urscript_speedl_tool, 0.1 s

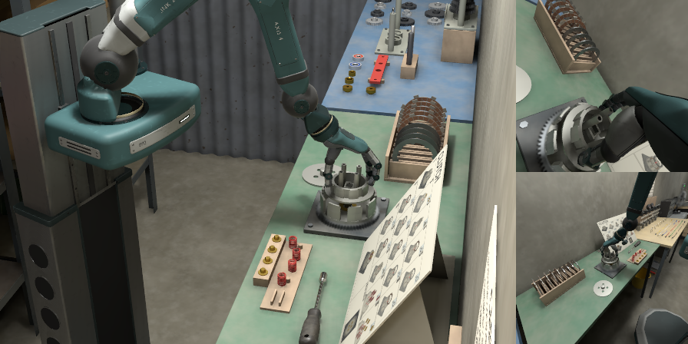R 184 941 1580, 1 100 -6, 99 0 14, 79, tips 16 0 124, 24 94 126, 6 94 126. Base. Camera 1041, -1 50 86, 100 2 0

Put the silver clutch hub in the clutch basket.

speedl(in_tool([0.005, 0.000, 0.026, 0.00, 0.00, 0.00]), a=5)
rq_move(86)
set_thumb([0.000, 0.000, 0.000])
set_index([0.000, 0.000, 0.000])
set_middle([0.000, 0.000, 0.000])
set_base([0.000, 0.000, 0.00])
